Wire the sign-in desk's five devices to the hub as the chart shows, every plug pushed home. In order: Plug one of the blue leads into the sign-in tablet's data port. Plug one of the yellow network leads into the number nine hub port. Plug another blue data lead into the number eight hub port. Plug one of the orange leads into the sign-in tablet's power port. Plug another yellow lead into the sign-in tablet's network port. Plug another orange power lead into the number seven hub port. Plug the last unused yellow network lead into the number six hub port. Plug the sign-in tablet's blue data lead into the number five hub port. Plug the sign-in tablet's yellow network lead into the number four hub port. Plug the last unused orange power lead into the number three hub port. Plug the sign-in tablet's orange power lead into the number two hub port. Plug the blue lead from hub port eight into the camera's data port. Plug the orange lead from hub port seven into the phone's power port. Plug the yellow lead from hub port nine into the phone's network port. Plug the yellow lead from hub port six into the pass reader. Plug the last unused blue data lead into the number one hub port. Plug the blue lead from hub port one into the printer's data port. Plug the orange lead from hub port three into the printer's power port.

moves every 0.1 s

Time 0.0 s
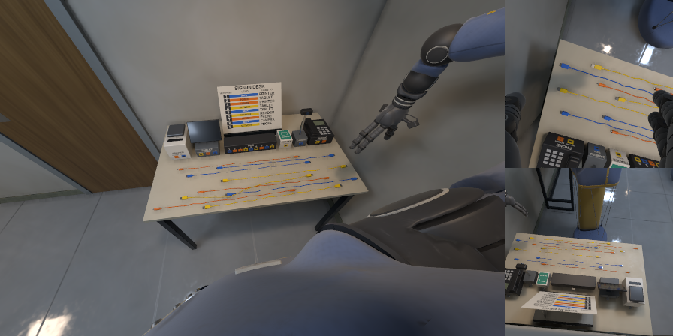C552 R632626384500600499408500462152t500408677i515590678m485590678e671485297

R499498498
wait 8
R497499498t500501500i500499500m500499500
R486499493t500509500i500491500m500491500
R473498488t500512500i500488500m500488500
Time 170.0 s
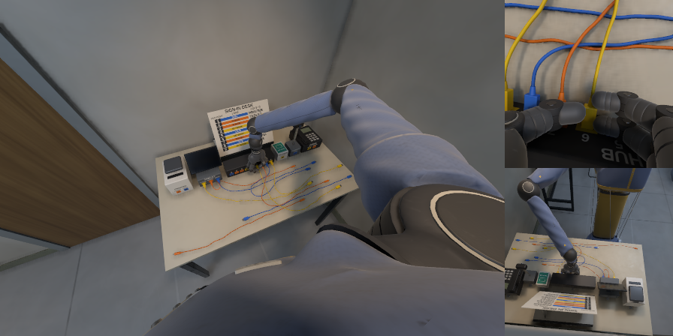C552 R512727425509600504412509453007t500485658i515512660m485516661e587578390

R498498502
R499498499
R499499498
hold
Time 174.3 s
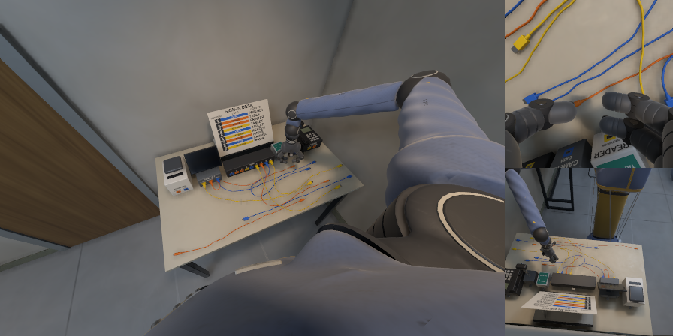C552 R564705422512599499403512522026t500475659i515523660m485524660e631564372

R538499515500518499500e513500491
R539499515500518499500e511502492
R539500516501518499500e509503493
R539501515501518499500e507504494
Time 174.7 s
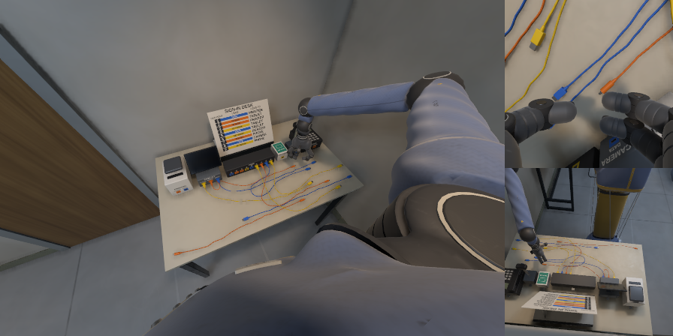C552 R581706429512599496413513548026t500475659i515523660m485524660e636564368

R539504514500518498500e504505496
R538508514500518499500e501507499
R537511514501518499500e500508499
R535514512501518499500
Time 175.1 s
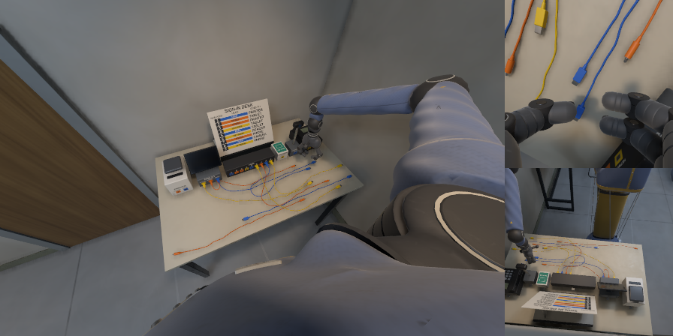C552 R598710436512599492430514570026t500475659i515523660m485524660e638566366

R531517509500516499500
R525517507500514499500
R518514506501511499500
R510507503501506499500
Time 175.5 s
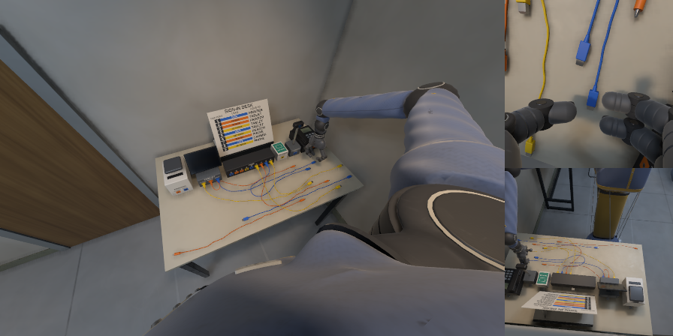C553 R609718440511599489447515583026t500475659i515523660m485524660e636571366

hold
hold
hold
R499509497
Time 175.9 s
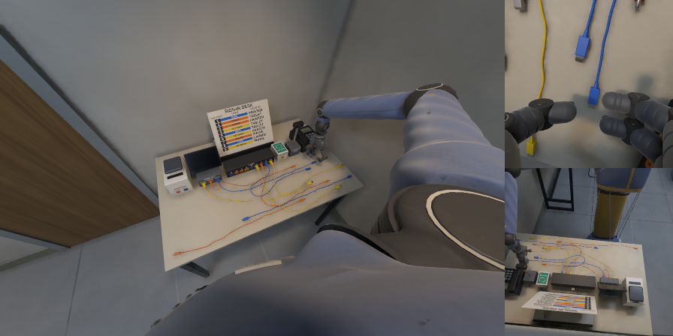C552 R610718440511599489448515584026t500475659i515523660m485524660e637571367

R498519496
R498523496
R498520497
R499516497501501500500
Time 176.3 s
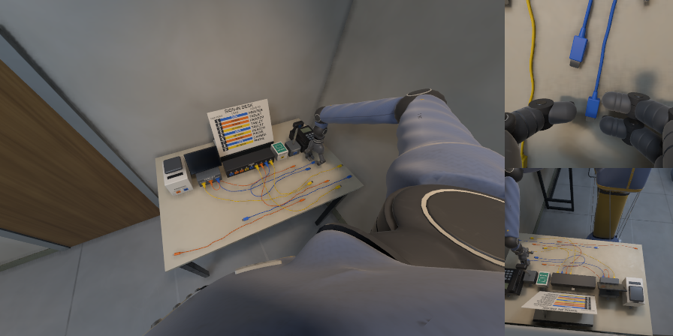C553 R609728439511599489448515584026t500475659i515523660m485524660e633577368

R500513497
R500508498
R499505498
R499503498e492504505
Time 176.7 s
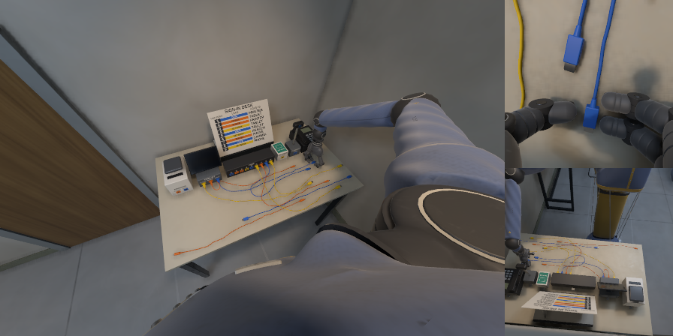C552 R610732439511599490449514585026t500475659i515522659m485523660e632579368

hold
Ri500502502
Rm500501501
Rt500505500i500498502m500497501
Rt500506500i500497502m500496501
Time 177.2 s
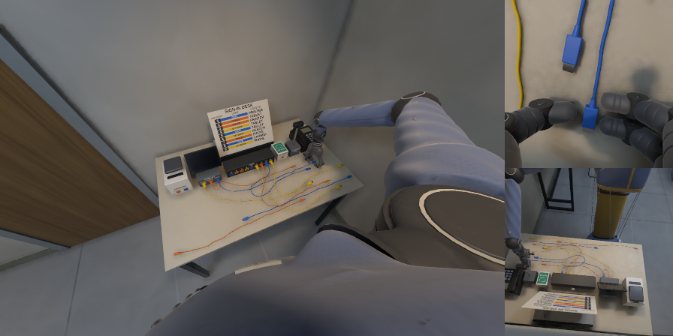C552 R610732440510599490449514585024t500476659i515522658m485522659e632579368

Rm500496501
Rt500504500i500497502m500496501
Ri500497501m500496500
Rt500503500i500497501m500495500
